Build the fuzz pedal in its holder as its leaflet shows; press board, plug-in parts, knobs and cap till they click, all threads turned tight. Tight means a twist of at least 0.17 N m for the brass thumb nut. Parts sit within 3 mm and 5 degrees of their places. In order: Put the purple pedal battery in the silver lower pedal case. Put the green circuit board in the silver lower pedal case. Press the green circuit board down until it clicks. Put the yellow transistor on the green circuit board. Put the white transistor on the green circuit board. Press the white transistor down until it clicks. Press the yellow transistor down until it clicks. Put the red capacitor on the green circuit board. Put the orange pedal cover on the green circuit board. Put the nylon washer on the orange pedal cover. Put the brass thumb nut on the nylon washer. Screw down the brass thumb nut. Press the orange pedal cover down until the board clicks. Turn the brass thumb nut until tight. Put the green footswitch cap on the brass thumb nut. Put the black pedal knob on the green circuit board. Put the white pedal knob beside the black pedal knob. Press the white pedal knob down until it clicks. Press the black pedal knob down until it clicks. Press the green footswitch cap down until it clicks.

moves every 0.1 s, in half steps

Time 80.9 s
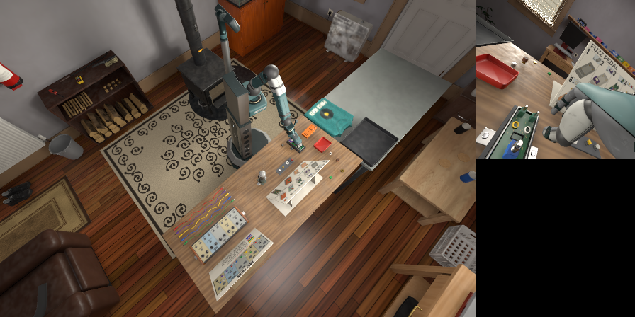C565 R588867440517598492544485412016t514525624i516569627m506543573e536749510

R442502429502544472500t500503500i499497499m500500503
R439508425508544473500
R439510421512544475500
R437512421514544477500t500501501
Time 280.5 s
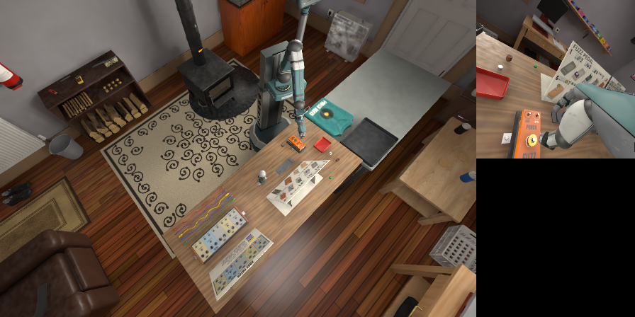C565 R594851455501600496515496401032t515513624i515578626m506544574e576740551

R502582482498500500500i500494500
R502574482i500493500
R503566484i500493500
R503554488i500493500
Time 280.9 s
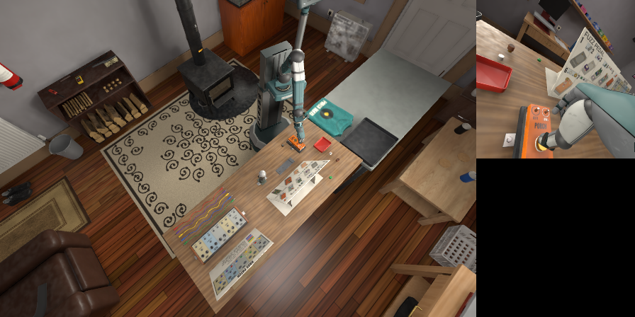C565 R595866451501600495515495401029t515512624i515570626m506544574e578746536

R501542492i500493500
R502528496i500493500
R500516498i500493500
Ri501493500
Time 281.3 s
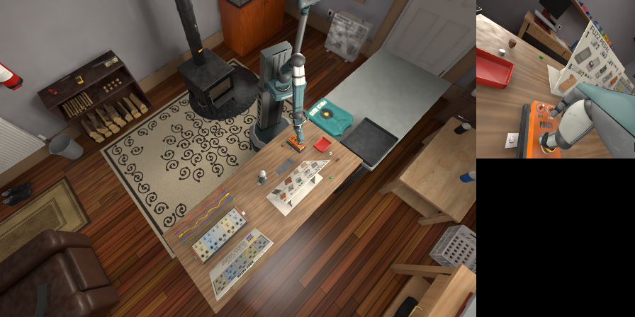C565 R595871450501600495515495401025t515512624i515562626m506544574e579749531

Ri501492500
Ri501492500
Ri501492499
Rt500508499i501493497
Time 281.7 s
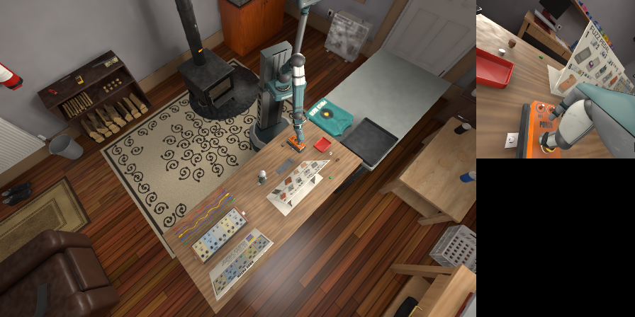C565 R595871450501600495515495401021t515513624i516553626m506544574e579749531

Rt501521497i503484493m500500498
Rt502531493i505477487m500500497
Rt502532491i505475486m500500497
Rt502521493i503483491m500500497
